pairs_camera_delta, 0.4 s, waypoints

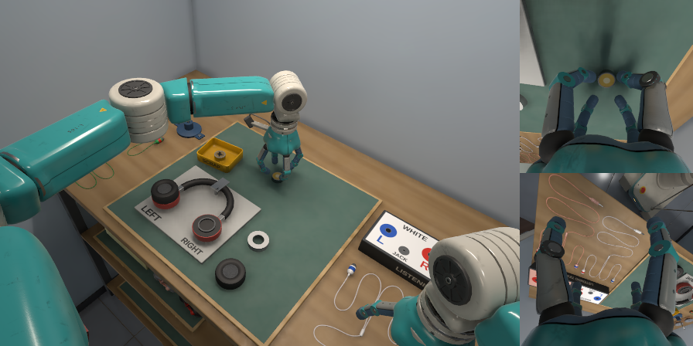R 184 237 458, -5 71 70, -57 -59 57, 126, tips 0 -73 123, 72 0 123, 0 72 123, -72 0 123. L 46 -12 886, -5 71 70, -27 -69 68, 42, tips 0 28 123, 28 0 122, 0 -27 123, -27 0 123. Base. Camera 1458, 5 -71 -70

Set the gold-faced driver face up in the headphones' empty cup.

R: position x=+0 y=+0 z=+0 | L: position x=-1 y=+17 z=+18 grip=-3 thumb thumb_x=+0 thumb_y=-1 thumb_z=+1 index index_x=-1 index_y=+0 index_z=+1 middle middle_x=+0 middle_y=+0 middle_z=+1 ring ring_x=+0 ring_y=+0 ring_z=+1 | base forward=+0 left=+0 turn_left=+0.0
